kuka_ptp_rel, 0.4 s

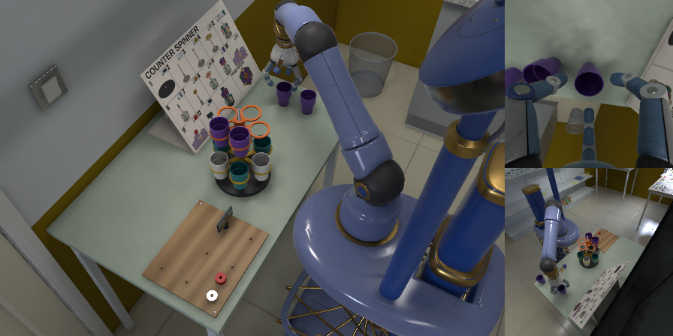R joints 24 46 -27 77 22 62 -35, 487 -355 104, 0 0 -100, 95 -32 0, 70, tips 0 -43 146, 37 22 146, -37 22 146. Torso joints 528. Base. Camera -34 688 1156, 32 -52 -79, -86 -50 -2

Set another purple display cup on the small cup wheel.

PTP_REL {A1 0.39, A2 1.64, A3 0.67, A4 0.38, A5 0.54, A6 -2.04, A7 -0.31}
GRIP(60.4)
SET_thumb({thumb_x 0.0, thumb_y 5.2, thumb_z 0.0})
SET_index({index_x -4.3, index_y -2.3, index_z 0.0})
SET_middle({middle_x 4.7, middle_y -1.9, middle_z 0.0})
